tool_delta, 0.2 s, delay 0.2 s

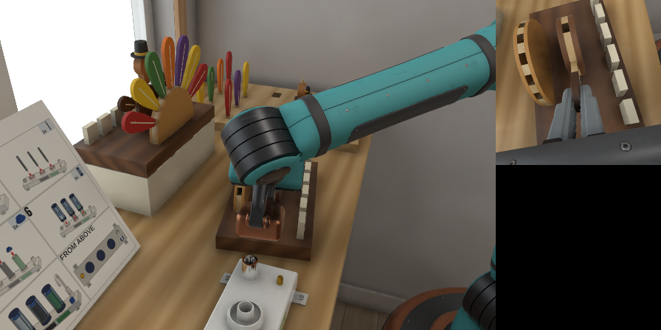R 52 439 666, 13 72 68, 98 -1 -18, 7. Base. Camera 554, 1 51 86, 100 -3 0

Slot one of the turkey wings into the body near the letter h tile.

R505500511500500500493 B500500500
